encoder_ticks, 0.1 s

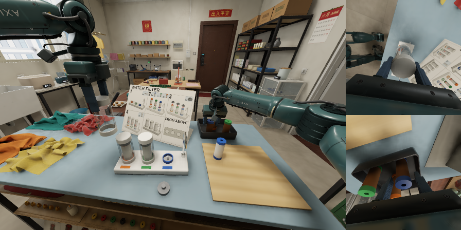R joints 99 34 -100 64 -95 74 -137, 658 -271 89, 34 -7 -94, 20 98 0, 57. L joints 139 29 -120 78 -49 98 126, 476 186 297, -1 0 -100, 100 -7 -1, 55. Torso joints 295. Base. Head -5 28. Camera 121 -8 432, 88 -8 -46, -9 -100 0
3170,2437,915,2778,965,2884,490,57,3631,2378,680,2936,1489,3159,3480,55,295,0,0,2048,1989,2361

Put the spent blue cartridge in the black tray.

3171,2437,915,2779,965,2884,490,63,3631,2378,681,2935,1489,3159,3480,45,295,0,0,2048,1989,2361
